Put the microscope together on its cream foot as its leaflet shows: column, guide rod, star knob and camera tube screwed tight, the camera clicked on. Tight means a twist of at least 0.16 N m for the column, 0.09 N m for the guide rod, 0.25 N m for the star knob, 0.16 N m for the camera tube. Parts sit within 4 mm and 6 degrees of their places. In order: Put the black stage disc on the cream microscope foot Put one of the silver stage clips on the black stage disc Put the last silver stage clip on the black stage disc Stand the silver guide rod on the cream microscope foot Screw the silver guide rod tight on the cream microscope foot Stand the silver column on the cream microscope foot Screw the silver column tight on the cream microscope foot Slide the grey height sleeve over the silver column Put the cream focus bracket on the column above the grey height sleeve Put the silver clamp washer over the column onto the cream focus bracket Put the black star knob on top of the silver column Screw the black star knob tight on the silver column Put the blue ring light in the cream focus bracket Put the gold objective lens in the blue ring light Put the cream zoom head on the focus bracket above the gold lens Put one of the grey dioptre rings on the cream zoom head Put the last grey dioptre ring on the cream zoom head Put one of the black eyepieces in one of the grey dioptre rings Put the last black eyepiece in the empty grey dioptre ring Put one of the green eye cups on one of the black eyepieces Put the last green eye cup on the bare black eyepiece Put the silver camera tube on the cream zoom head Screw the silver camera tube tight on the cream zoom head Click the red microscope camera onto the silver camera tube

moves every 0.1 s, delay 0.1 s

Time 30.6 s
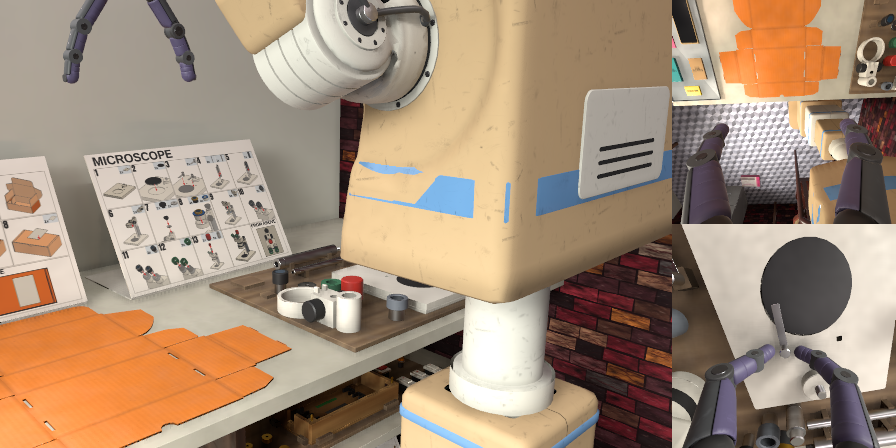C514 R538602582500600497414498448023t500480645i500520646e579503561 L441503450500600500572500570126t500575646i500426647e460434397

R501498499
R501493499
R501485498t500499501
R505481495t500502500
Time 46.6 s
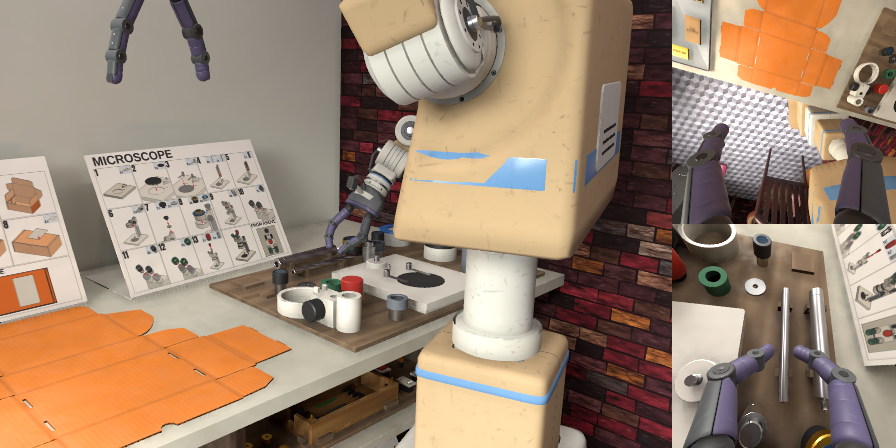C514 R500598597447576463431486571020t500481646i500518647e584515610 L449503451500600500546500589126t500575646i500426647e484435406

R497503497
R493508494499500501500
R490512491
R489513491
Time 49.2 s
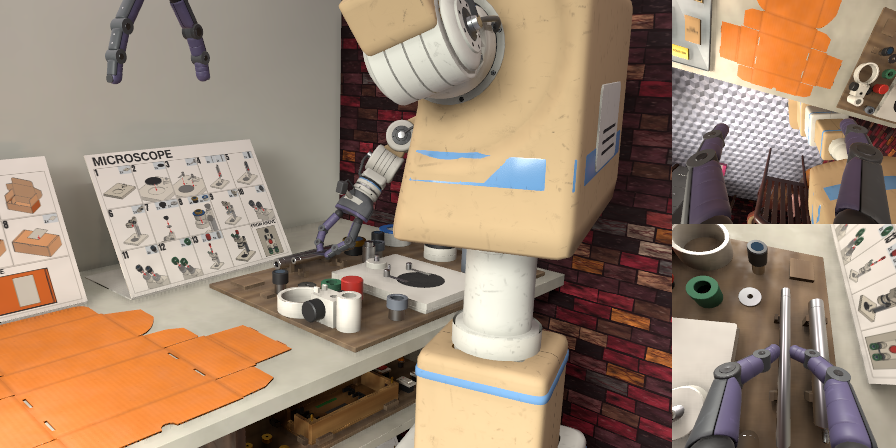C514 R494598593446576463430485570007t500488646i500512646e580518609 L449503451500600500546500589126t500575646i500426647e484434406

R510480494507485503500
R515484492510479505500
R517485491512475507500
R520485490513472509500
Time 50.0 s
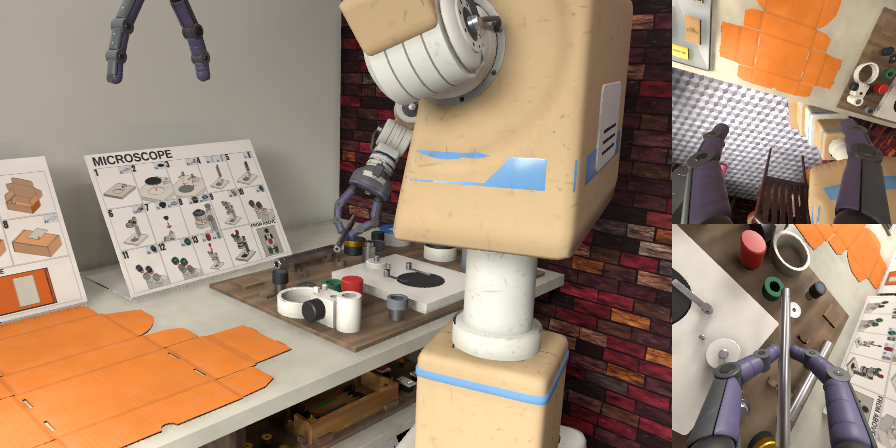C514 R507586588458578454410457509007t500488646i500512646e586508612 L449503451500600500546500589126t500575646i500426647e484434406

R511489495510470511500e495491501
R509491496509470511500e491493501
R506492497508470511500
R504492498508471512500
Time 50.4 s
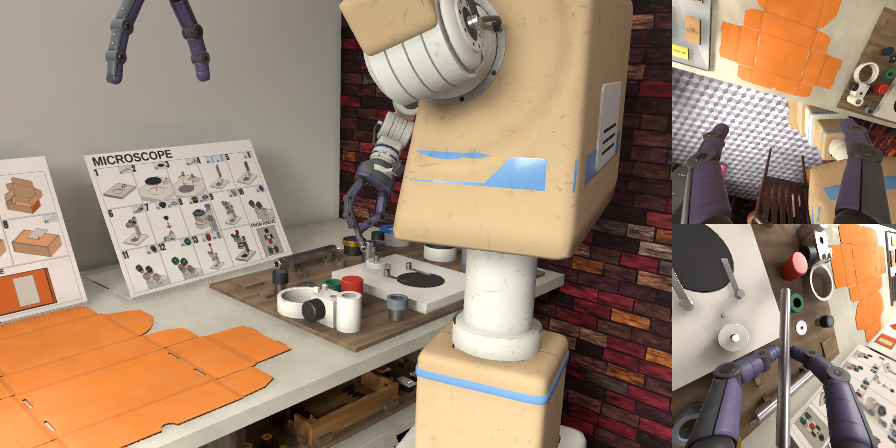C514 R511583586466579449423445467007t500488646i500512646e586504612 L449503451500600500546500589126t500575646i500426647e484435406

R504493498508470513500
R505493499507470513500
R505493498506470513500
R505492498505470515500
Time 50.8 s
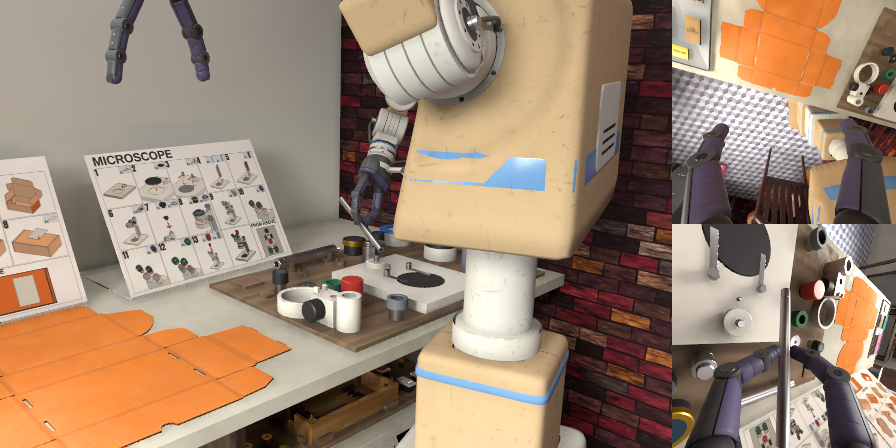C514 R513581586474579444455439435007t500488646i500512646e582502612 L449503451500600500546500589126t500575646i500426647e484435406

R505493498505471515500
R505493499504471515500
R504493498503471515500
R505493498502471516500
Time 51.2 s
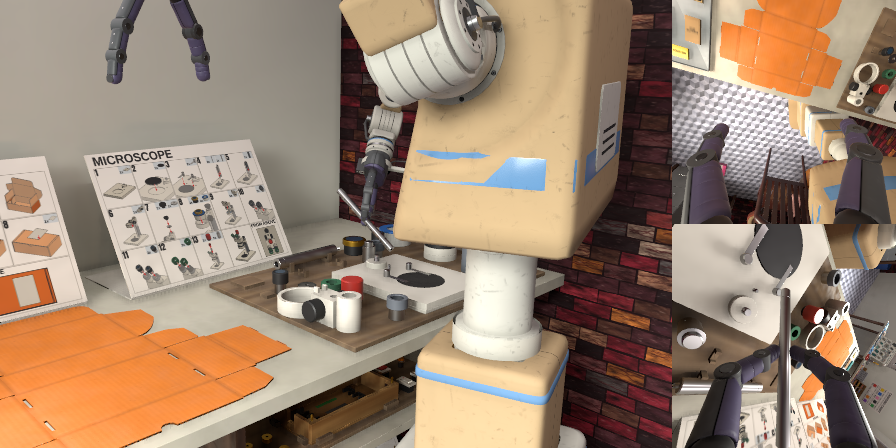C514 R515578586482577439499438422007t500488646i500512646e577499612 L449503451500600500546500589126t500575646i500426647e484434406

R505493498502470517500
R506494498501471517500e483489496
R507494497501472517500
R507494496500473517500
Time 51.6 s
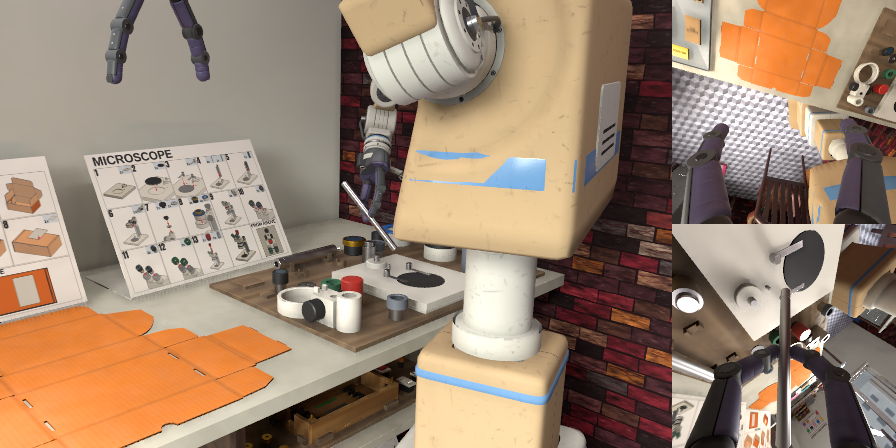C514 R517577585490575434544444430007t500488646i500512646e572496611 L449503451500600500546500589126t500575646i500426647e484435406

R508495495499472518500
R509495495498472518500
R510495495498473518500e488498496
R511495495497473518500e488501496
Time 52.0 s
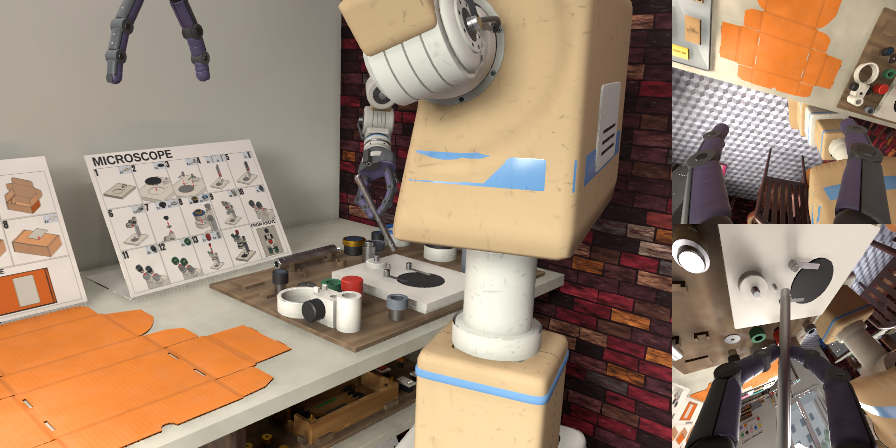C514 R521575584498572430580459456007t500488646i500512646e567493610 L449503451500600500546500589126t500575646i500426647e484435406

R511496494496474519500e489503497 Le498500503
R511496494495474520500e488503497
R510495494495475519500e487501495
R509498495496479516500
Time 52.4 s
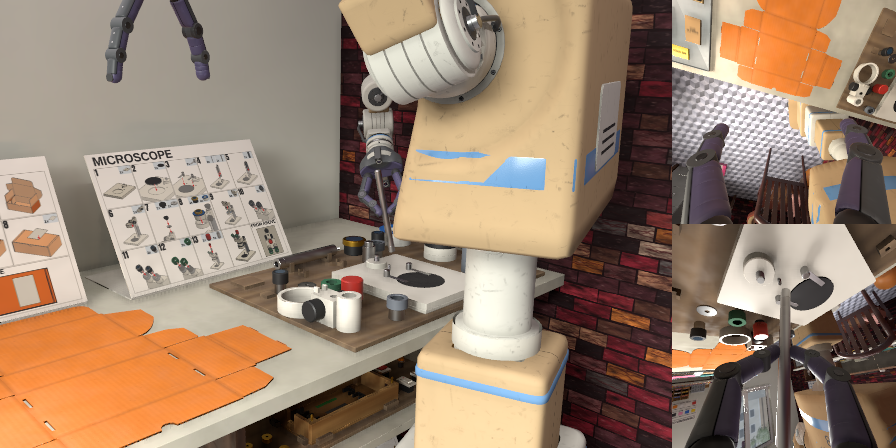C514 R525574582505568426598482491007t500488646i500512646e564493609 L449503451500600500546500589126t500575646i500426647e484434406

R507499496496484513500
R506506496497489508500
R503512497498494504500
R502510498e491512496
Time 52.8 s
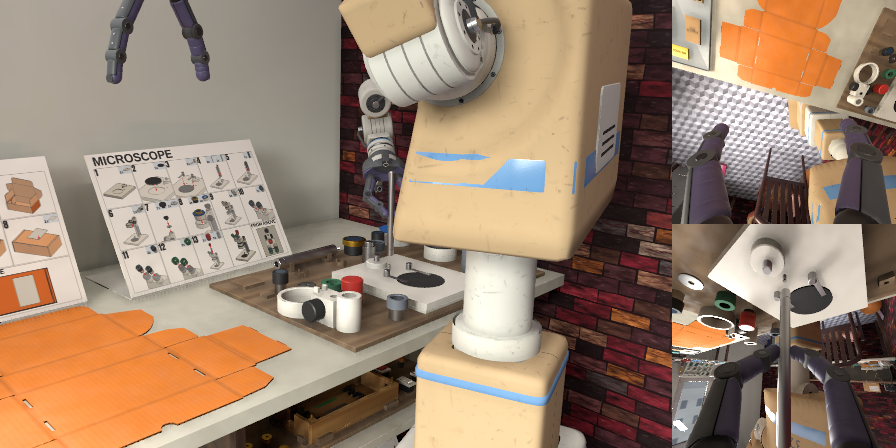C514 R528576581510565425599498512007t500489646i500512646e561494608 L449503451500600500546500589126t500575646i500426647e485435406

R501503499500500501500
hold
hold
hold
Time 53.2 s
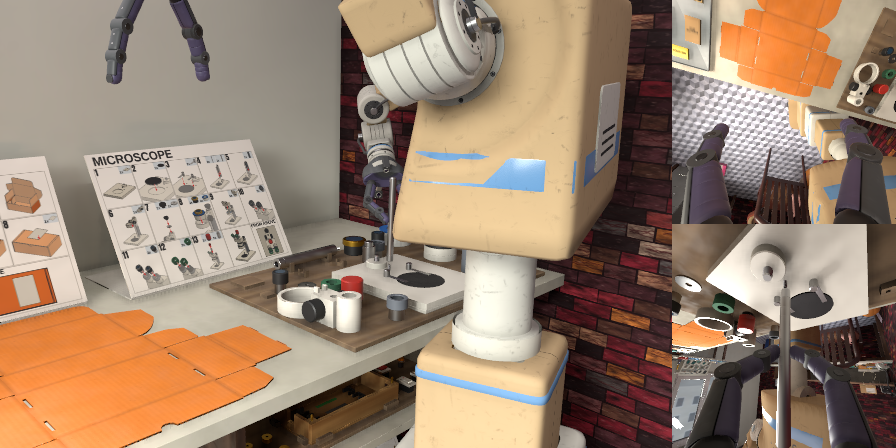C514 R528578581510565424599500513007t500489646i500512646e560497607 L449503451500600500546500589126t500575646i500426647e485435406

hold
R500499498
R500501497501500500500
R500503497501500499500
R500503498
R500504498
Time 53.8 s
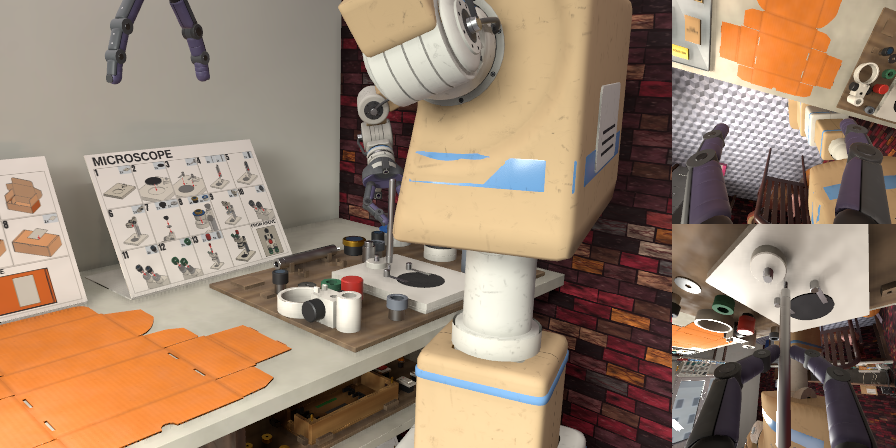C514 R527579581510565425599499513007t500489646i500512646e560497607 L449503451500600500546500589126t500575646i500426647e485435406

R500504499
R501504499
R501504499
R501502498
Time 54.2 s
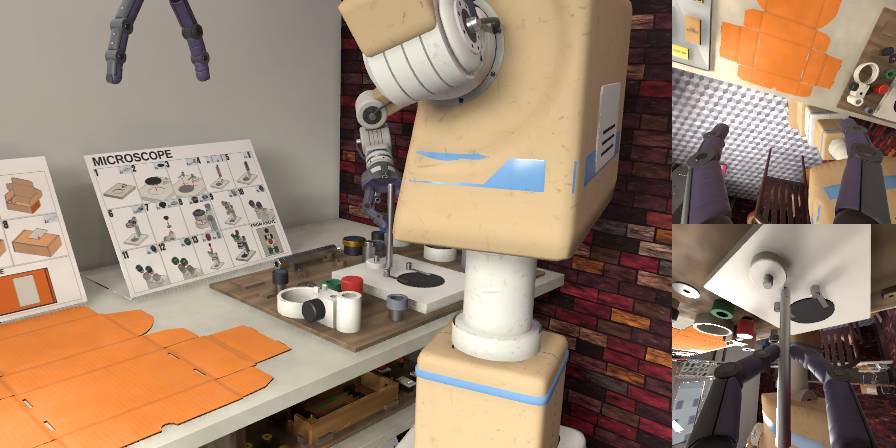C514 R527581581511565425599498513007t500489646i500512646e559499607 L449503451500600500546500589126t500575646i500426647e485435406

hold
R501498499t500520490i500469482
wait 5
Rt500514494i500478489
Rt500504498i500493497
Rt500499500i500501500
Rt500497500i500503500
Rt500495500i500505500
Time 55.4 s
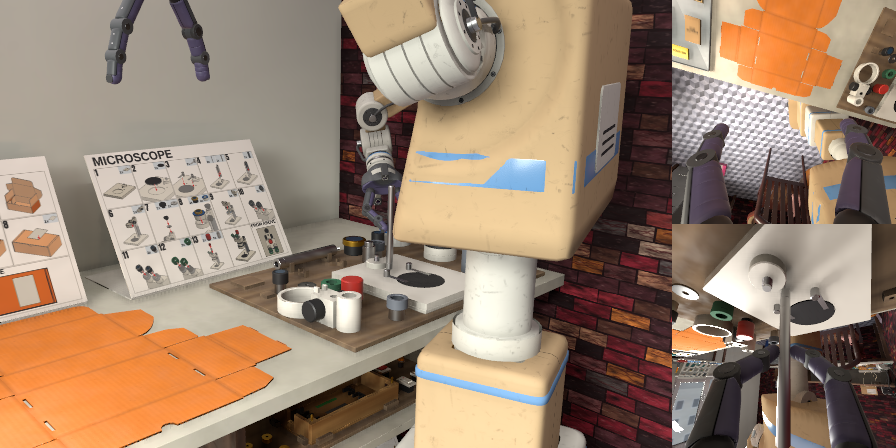C514 R527582581510565425599499512010t500487646i500514647e559499607 L449503451500600500546500589126t500575646i500426647e485435406

Rt500490500i500509500
R500498499t500493500i500507500
Ri500504500
hold
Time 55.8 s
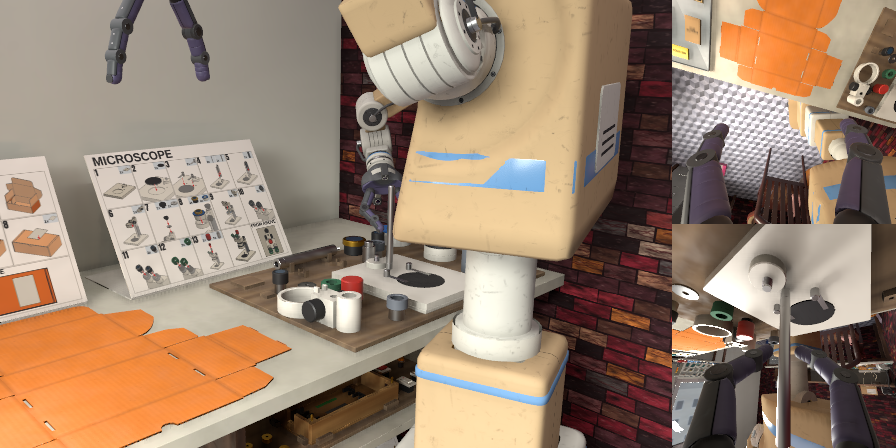C514 R527582581510565425599499513027t500478646i500521647e558499607 L449503451500600500546500589126t500575646i500426647e485435406

hold
R501497499501500500500
R502493498504500501500
R502487497507500501500
R502480497512500501500
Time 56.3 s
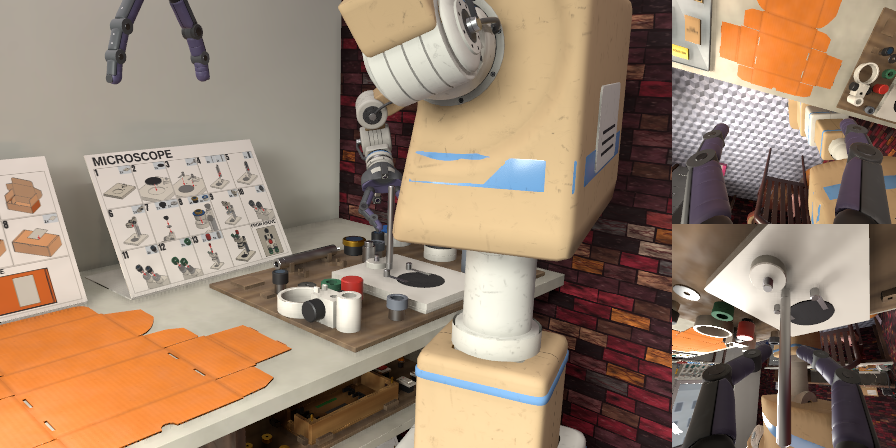C514 R527581581510567426599499513028t500478646i500522647e560498607 L449503451500600500546500589126t500575646i500426647e485435406

R501476497515500502500
R501474496516499502500
R501476496515498503500
R501479497513495505500
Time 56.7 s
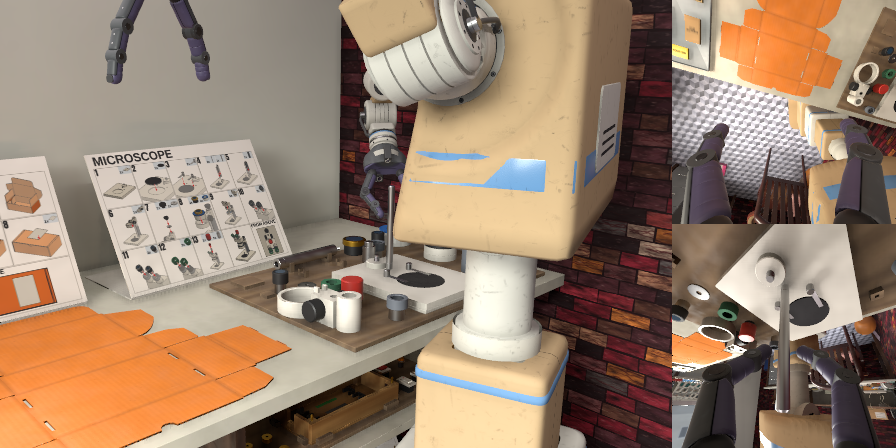C514 R528573581508580440599499512028t500478646i500522647e570491610 L449503451500600500546500589126t500575646i500426647e485435406

R501483498511491507500
R501488497509485509500
R501491497507480511500
R501493498507476512500
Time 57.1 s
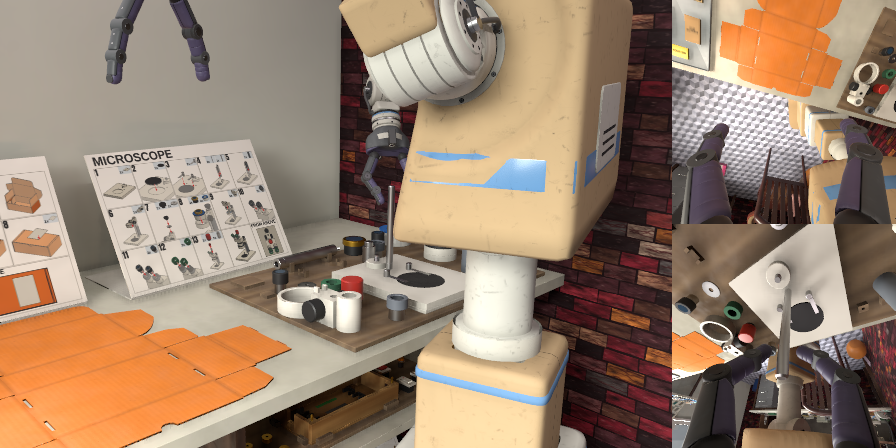C514 R528567581506589455597506524028t500478646i500522647e575485611 L449503451500600500546500589126t500575646i500426647e484435406

R501494498507475511500
R501493497507475510500
R501493497507475510500
R501493498507475510500
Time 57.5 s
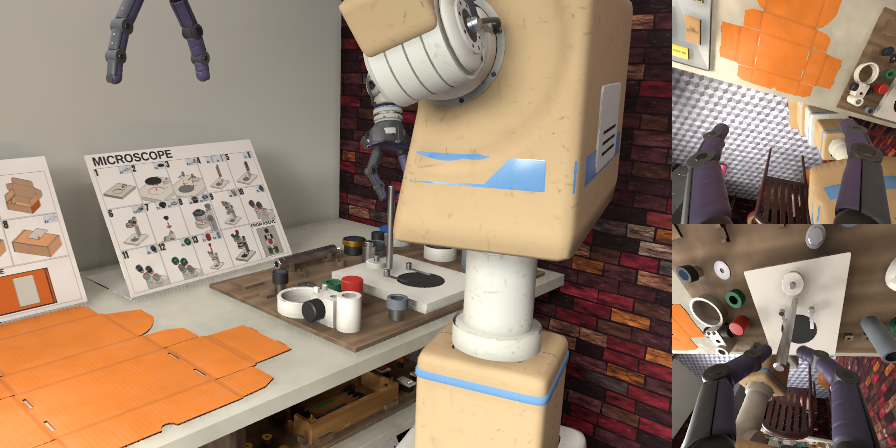C514 R528565581505594466581516557028t500478646i500522647e576482610 L449503451500600500546500589126t500575646i500426647e484435406

R501494498507475509500
R501493498507475507500
R501493498507474506500e493489496
R500493498507474506500e494488496
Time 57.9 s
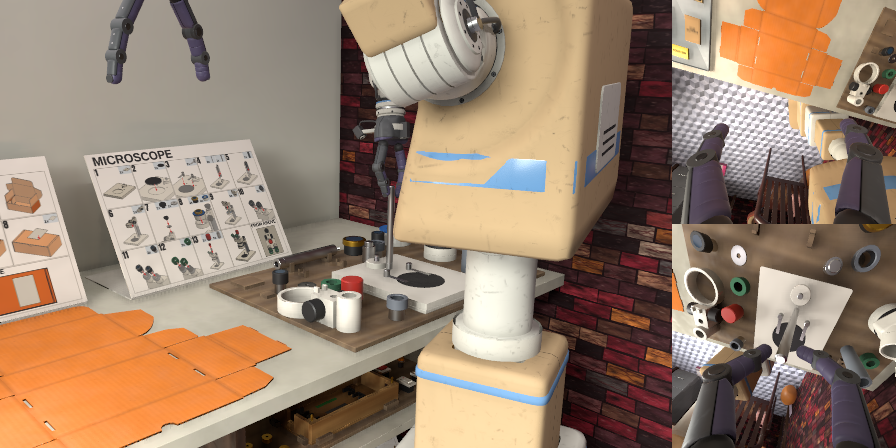C514 R528563580503597477553518583028t500478646i500522647e576480610 L449503451500600500546500589126t500575646i500426647e484435406

R501494497507474506500
R501494498508473505500
R501494498508474504500
R501493498508474503500
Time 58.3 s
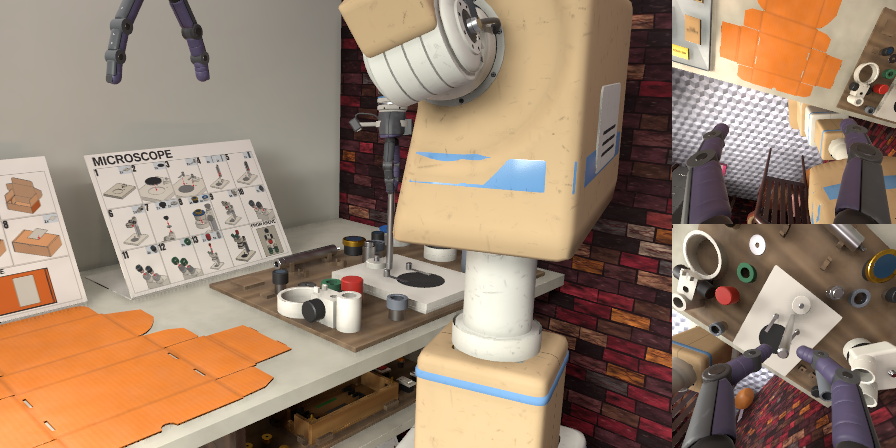C514 R528561580502599488517512598028t500478646i500522647e574475608 L449503451500600500546500589126t500575646i500426647e485435406

R501494497508474503500e491486493
R501496498506477502500e492486493
R501499499504479501500e494490495
R501502499502480500500
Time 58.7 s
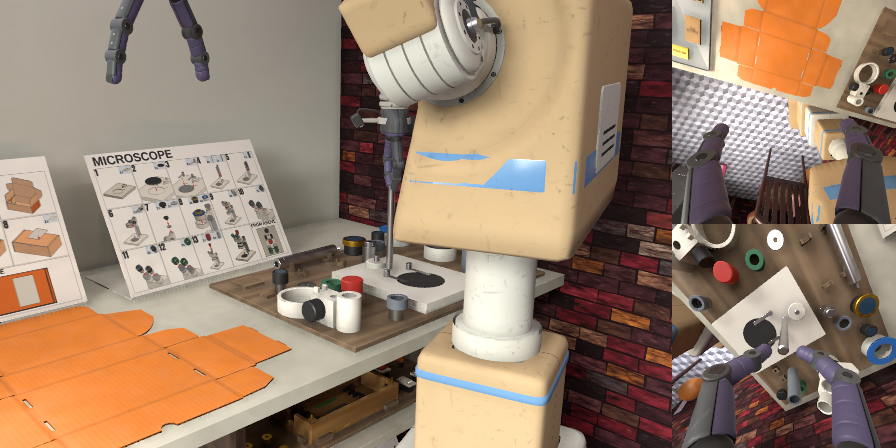C514 R528559580500600499482501598028t500478646i500522647e571471606 L449503451500600500546500589126t500575646i500426647e485435406

R500504499501481500500
R501505499500484500500
R501504499500487500500
R501501499500493500500
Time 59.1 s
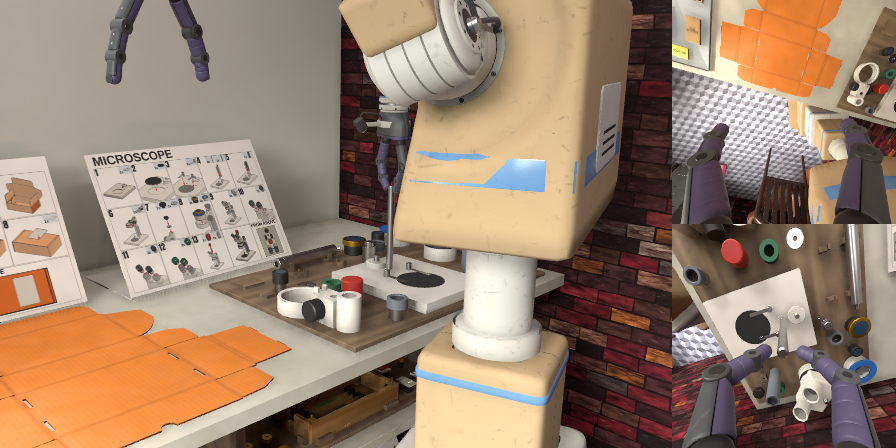C514 R528561580500600500456500590028t500478646i500522647e570470606 L449503451500600500546500589126t500575646i500426647e484435406

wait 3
R501499499500500500500
Rt500501500i500499500
Rt500505500i500495500
R501500498
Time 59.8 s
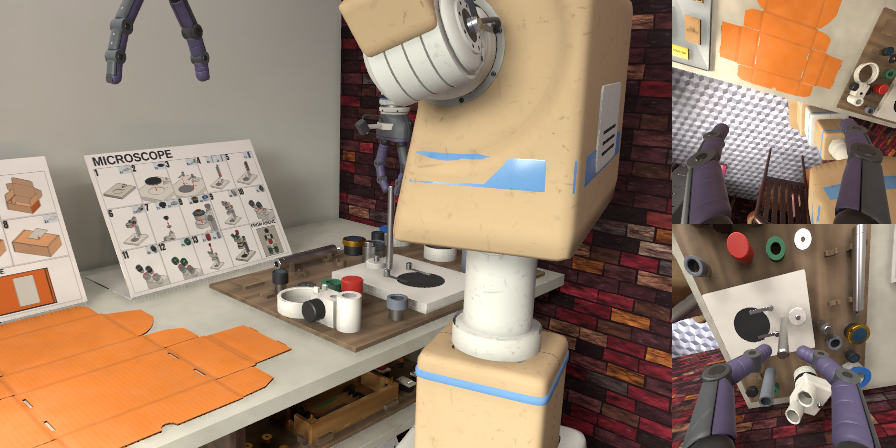C514 R528562580500600500450500587028t500478646i500522647e570471606 L449503451500600500546500589126t500575646i500426647e484435406

R501500498500504500500t500505500i500495500
R500500499500509500500t500505500i500495500
R500499499500519500500t500505500i500495500
R501499499500529500500t500505500i500495500
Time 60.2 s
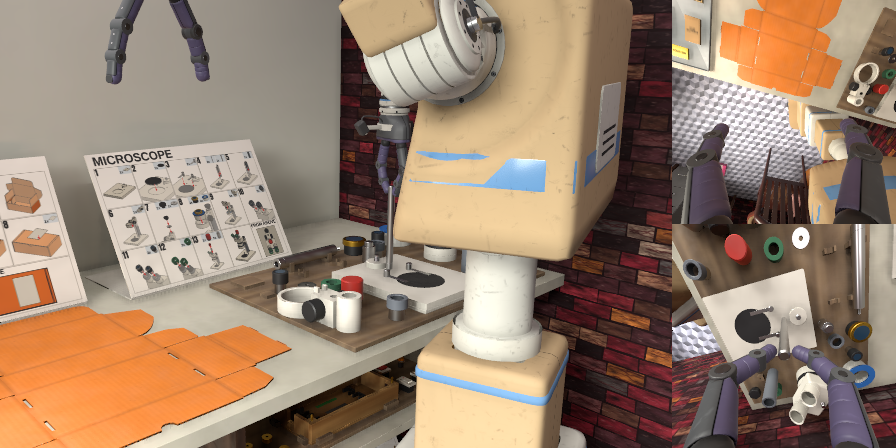C514 R528562580500600500456500590016t500484646i500516647e569471606 L449503451500600500546500589126t500575646i500426647e484435406

R501499499500540500500t500499500i500495500
R501499499500549501500t500505498i500492497e499500499
R500499499500554501500t500514493i500480490
R501498499500555500500t500523489i500470483
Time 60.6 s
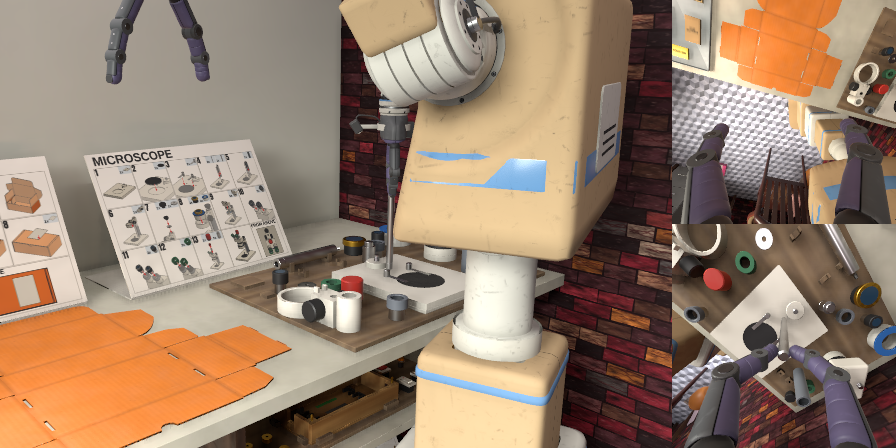C514 R528562580500600500506500600011t500486646i500513647e569472606 L449503451500600500546500589126t500575646i500426647e484435406

R501498499500555500500t500523488i500468481
R501498499500556500500t500523488e499500500
R501498499500555500500
R501498499500554500500
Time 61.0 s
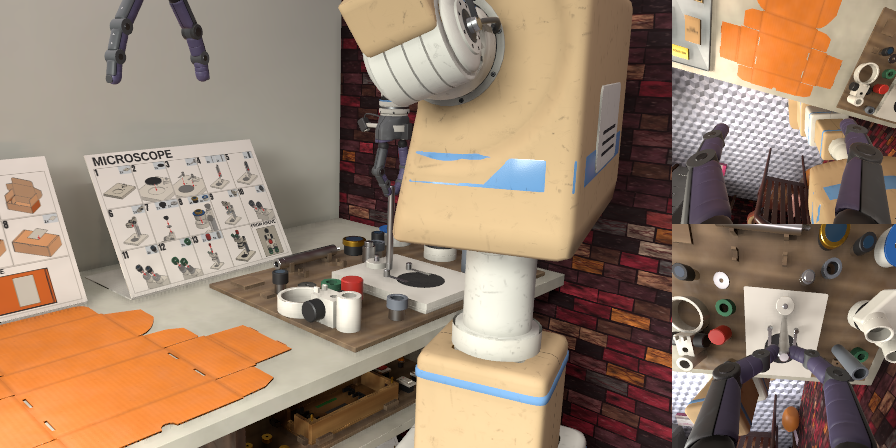C514 R528562580500600500575500566007t500488645i500512646e570472606 L449503451500600500546500589126t500575646i500426647e484435406

R501498499500554500500
R501497499500555500500e499500500
R501498499500556500500
R501498499500555500500
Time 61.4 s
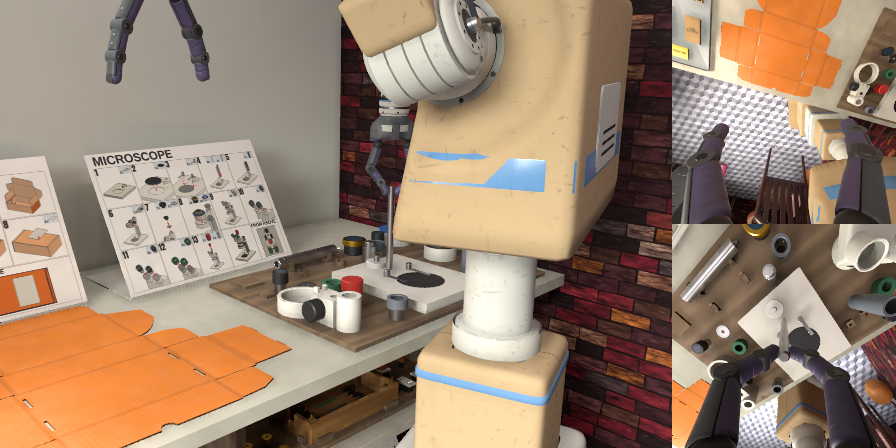C514 R528562580500600500600500496007t500488645i500512646e570473607 L449503451500600500546500589126t500575646i500426647e484435406

R501497499500554500500
R501497499500555500500e499499499
R501498499500555500500
R501497499500555500500
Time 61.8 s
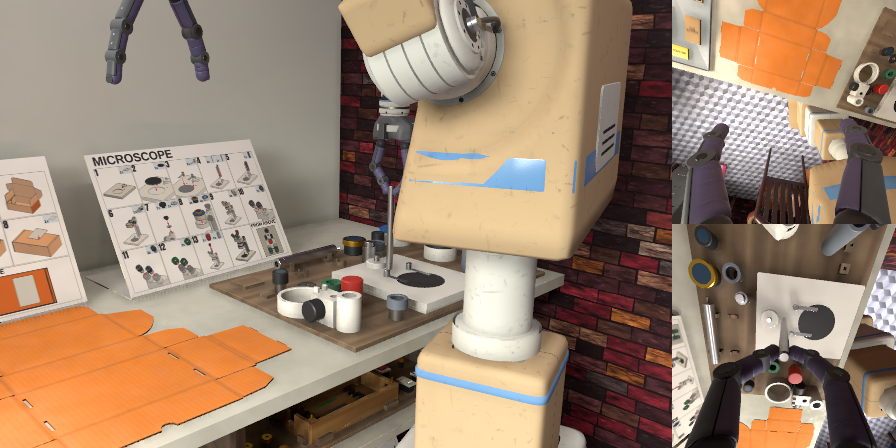C514 R528562580500600500568500427007t500488645i500512646e570474607 L449503451500600500546500589126t500575646i500426647e484435406

R501497499500555500500e498496498
R501498499500554500500e499490497
R501497499500555500500
R501497499500556500500
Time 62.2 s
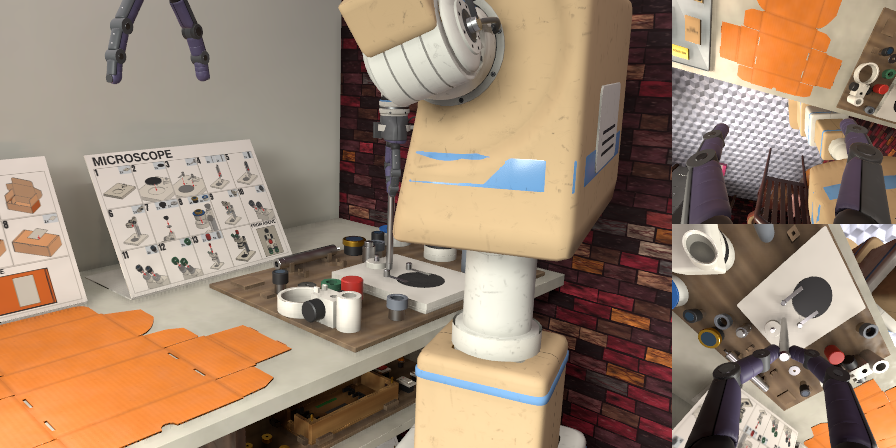C514 R528562580500600500499500400007t500488645i500512646e569472606 L449503451500600500546500589126t500575646i500426647e485435406

R501497499500555500500
R501497499500554500500
R501497499500555500500e499499499
R501497499500556500500
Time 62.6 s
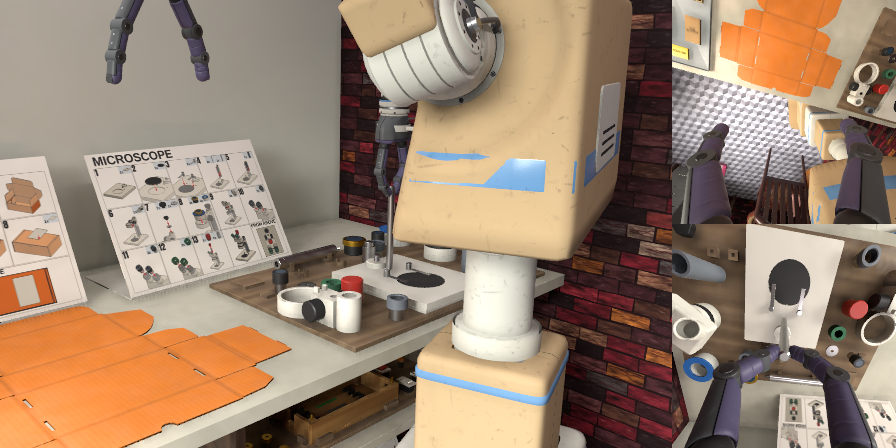C514 R528562580500600500429500429007t500488645i500512646e570473607 L449503451500600500546500589126t500575646i500426647e484435406

R501497499500554500500
R501497499500555500500
R501497499500552500500e499500500
R501497499500546500500
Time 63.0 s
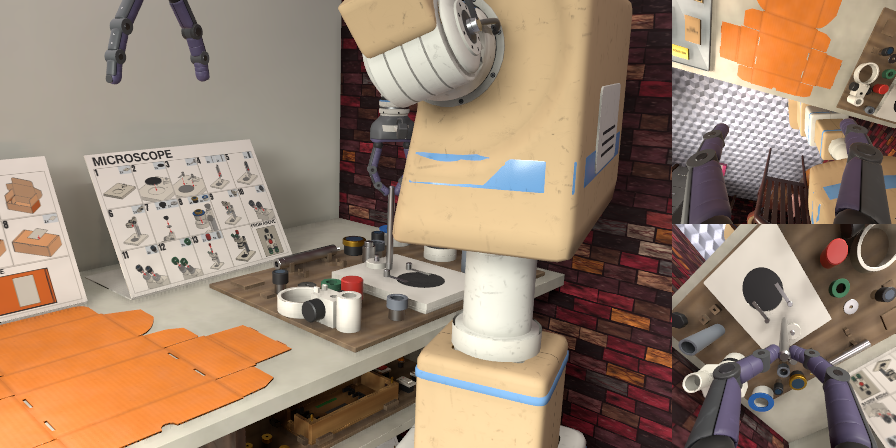C514 R528562580500600500400500499007t500488645i500512646e570474607 L449503451500600500546500589126t500575646i500426647e485435406

R501497499500530500500
R501497499500514500500
hold
hold
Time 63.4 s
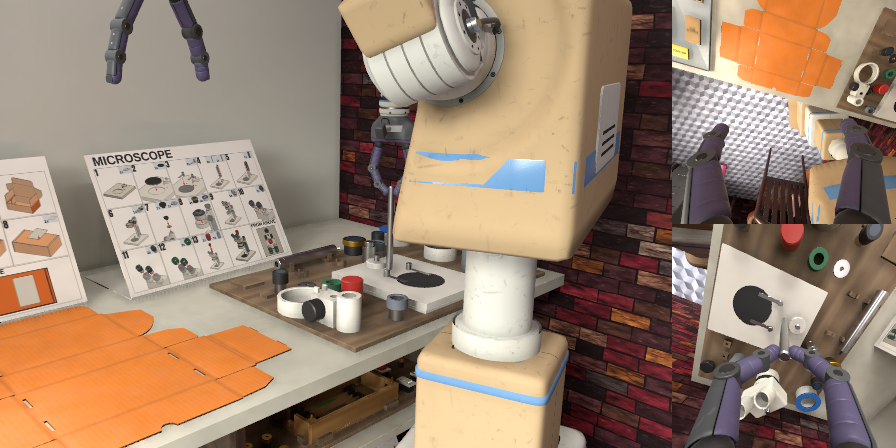C514 R528562580500600500410500543007t500488645i500512646e570474607 L449503451500600500546500589126t500575646i500426647e485435406

R501497499501498500500t500516492i500476488
R501497499501495500500t500505498i500493497
R501497499500489500500t500499500i500501500
R501497499500482500500t500497500i500503500
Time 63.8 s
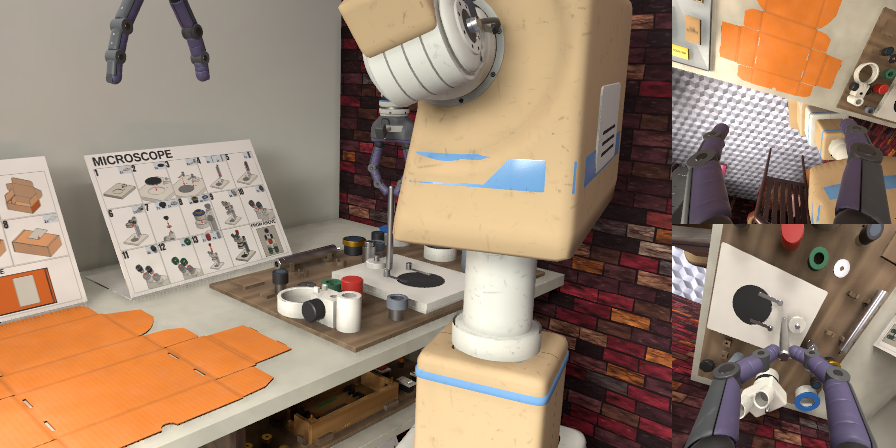C514 R528562580500600500409500541008t500487646i500512647e569474607 L449503451500600500546500589126t500575646i500426647e485435406

R501498499500473500500t500495500i500505500
R500499499500465500500t500494500i500506500e498498499
R500499499500456500500t500496500i500504500
R500498499500449500500
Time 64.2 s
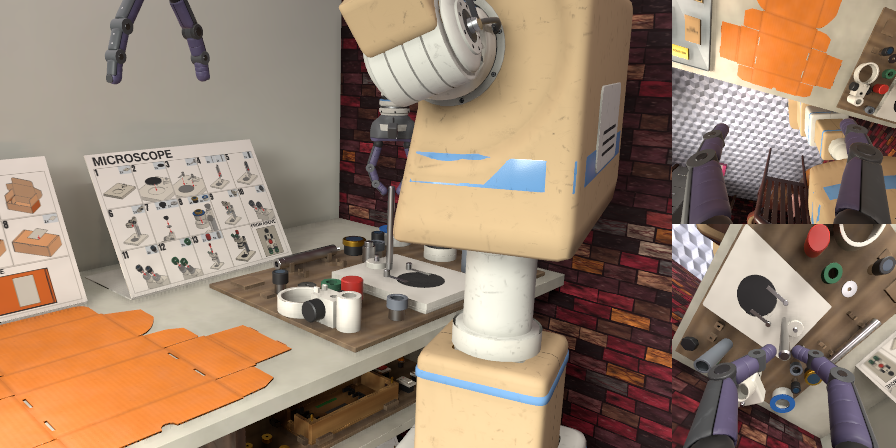C514 R528562580500600500400500507019t500482646i500518647e569474607 L449503451500600500546500589126t500575646i500426647e484435406

R501499499500446500500e499497499
R501499499500444500500
R501499499500444500500
R501498499500445500500
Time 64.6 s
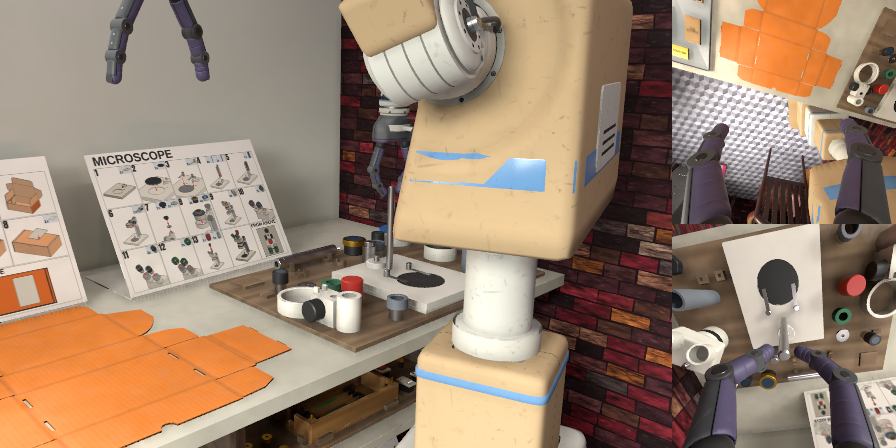C514 R528562580500600500422500438023t500480646i500520647e569472606 L449503451500600500546500589126t500575646i500426647e484435406

R501498499500444500500e500496499
R501499499501446500500
R501499499501445500500
R501499499500444500500
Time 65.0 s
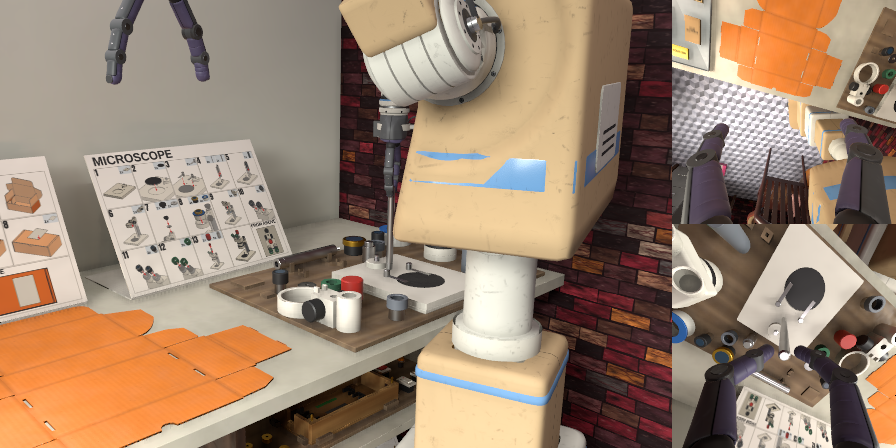C514 R528562580500600500488500401023t500480646i500520647e570472606 L449503451500600500546500589126t500575646i500426647e484435406

R501498499500445500500
R501498499500444500500e498497498
R501499499500445500500
R500499499500445500500
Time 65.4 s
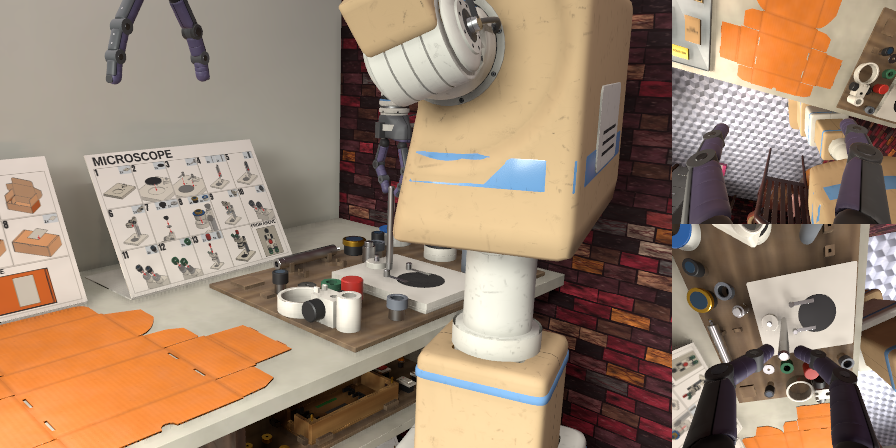C514 R528562580500600500561500421023t500480646i500520647e570472606 L449503451500600500546500589126t500575646i500426647e484435406

R501499499501444500500e498497499
R501498499501444501500
R501498499500445501500
R501498499500445500500
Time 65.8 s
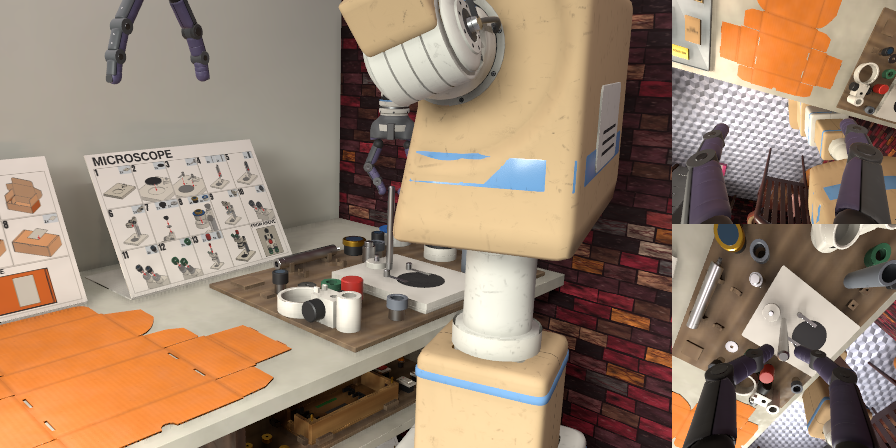C514 R528562580500600500599500487023t500480646i500520647e569470606 L449503451500600500546500589126t500575646i500426647e484435406

R501499499500446500500e497497497
R500499499500445500500
R500499499500445500500
R501498499501444500500
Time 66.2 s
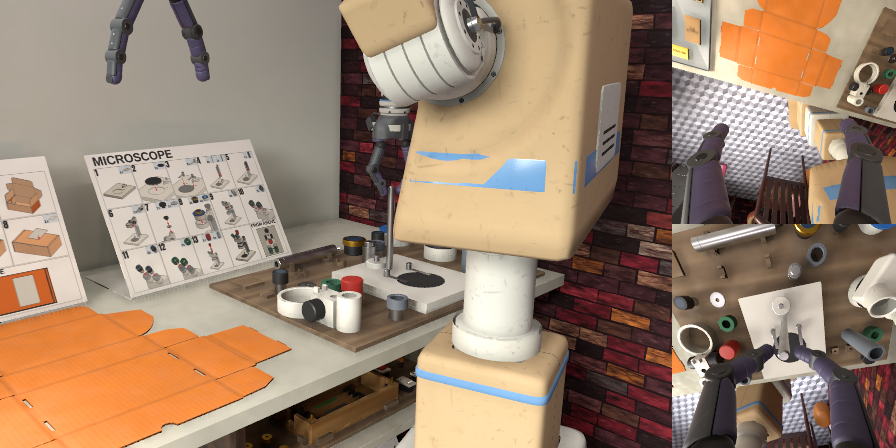C514 R528562580500600500580500560023t500480646i500520647e569470605 L449503451500600500546500589126t500575646i500426647e484435406

R501498499501444500500e499496499
R501498499500446500500
R501499499500444500500
R501499499500447500500
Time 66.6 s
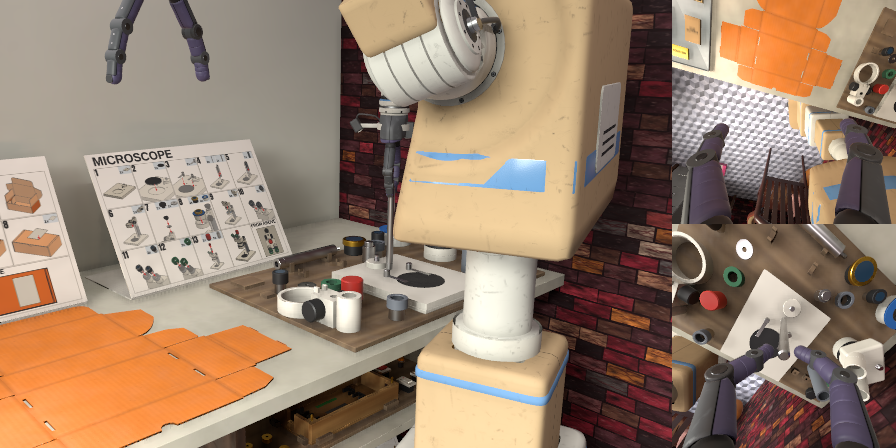C514 R528562580500600500514500599023t500480646i500520647e569469605 L449503451500600500546500589126t500575646i500426647e484435406

R501499500500451500500e499496498
R501499500500459500500
R501498499500475500500
hold
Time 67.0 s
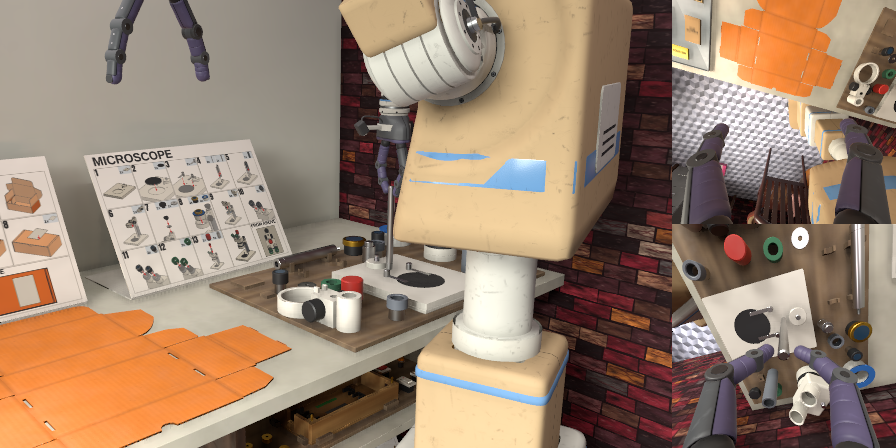C514 R528562580500600500449500586023t500480646i500520647e569468604 L449503451500600500546500589126t500575646i500426647e484435406

hold
R500499499
Rt500504500i500495500
R501499499500502500500
R501499499500504500500t500504500i500495500
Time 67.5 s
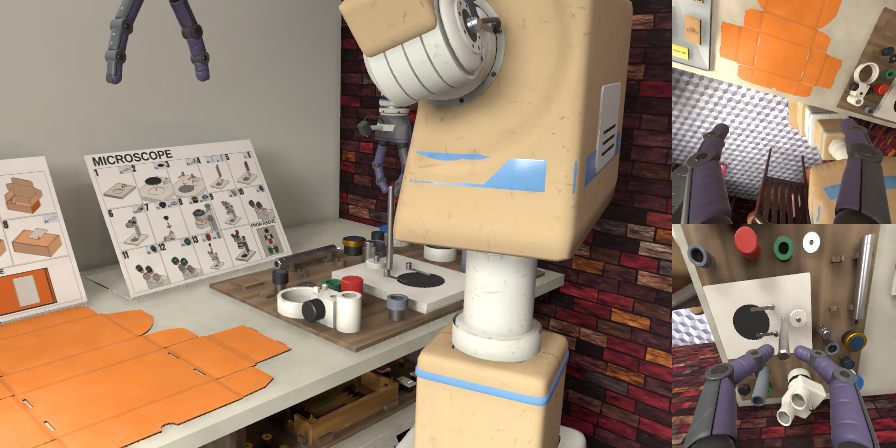C514 R528562580500600500442500581021t500481646i500519647e569468604 L449503451500600500546500589126t500575646i500426647e484435406

R501499499500509500500t500504500i500494500
R501498499500514500500t500504500i500495500
R501498499500524500500t500502500i500499499
R501499499500534500500t500508497i500487494
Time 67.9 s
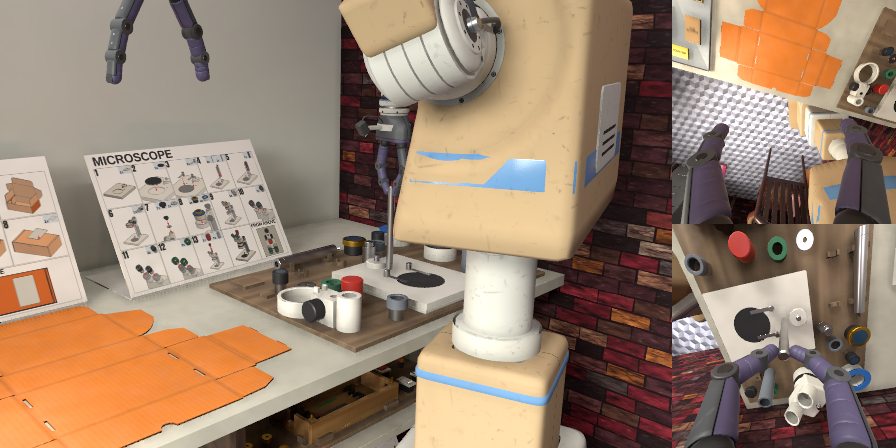C514 R528562580500600500452500588011t500486646i500514647e569468605 L449503451500600500546500589126t500575646i500426647e484435406

R501499499500545500500t500516492i500474487
R501499499500551500500t500522488i500466480e499501500
R501498499500555500500i500468481
R501498499500556500500t500522489i500468481
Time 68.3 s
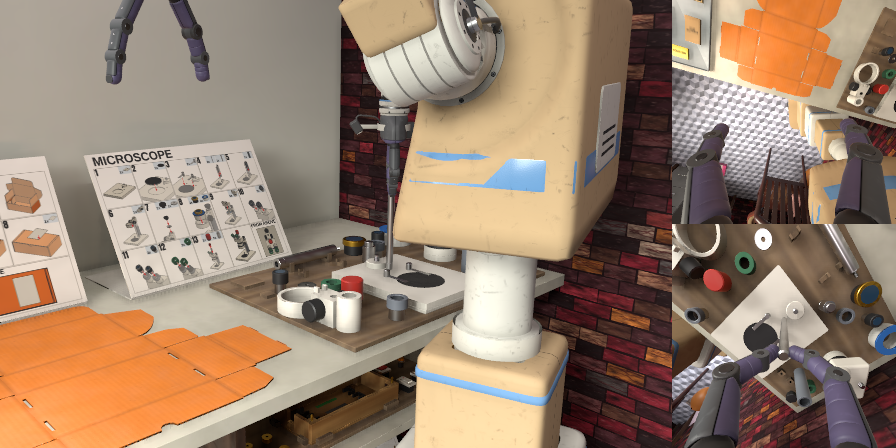C514 R528562580500600500508500600008t500487645i500512646e569469605 L449503451500600500546500589126t500575646i500426647e484435406

R501498499500556500500
R500498499501556500500e497500500
R500498499501555500500
R501498499500556500500
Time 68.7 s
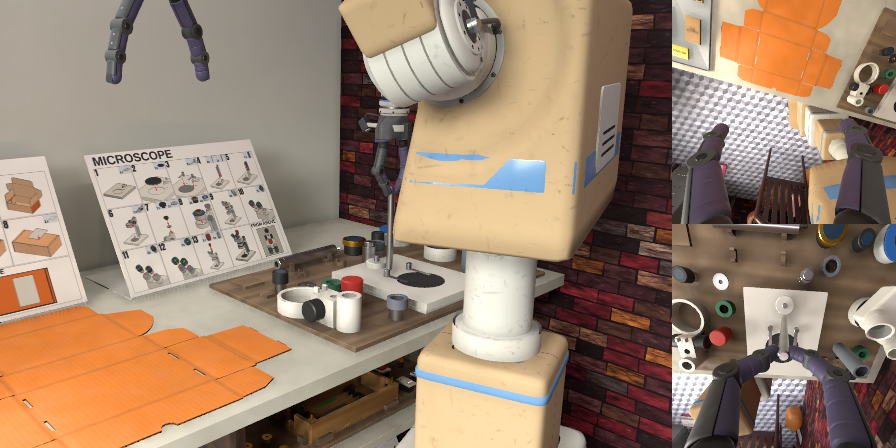C514 R528562580500600500577500564007t500488645i500511646e569470605 L449503451500600500546500589126t500575646i500426647e485435406

R501498499500556501500e500501500
R501498499500557500500
R501498499500555500500
R501498499500555500500
